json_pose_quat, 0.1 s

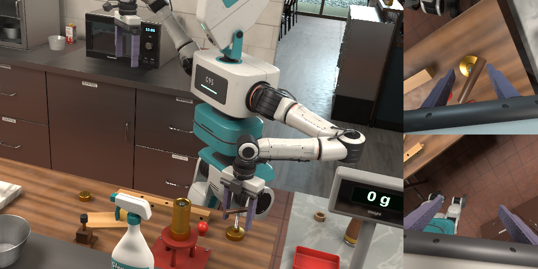R 365 -246 404, 0 0 -100, 0 -100 0, 128. L 284 402 59, 0 0 -100, -32 95 0, 73. Camera 1078 1268 885, -53 -73 -42, -83 55 9
{"right": {"position": [0.365, -0.246, 0.404], "rotation": [0.000, -1.000, 0.001, -0.001], "gripper": 0.128}, "left": {"position": [0.284, 0.402, 0.059], "rotation": [0.002, 0.162, -0.987, -0.002], "gripper": 0.073}}

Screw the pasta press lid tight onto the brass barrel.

{"right": {"rotation": [0.000, -1.000, 0.001, 0.000]}, "left": {"position": [0.283, 0.402, 0.028], "rotation": [0.000, 0.162, -0.987, -0.001]}}
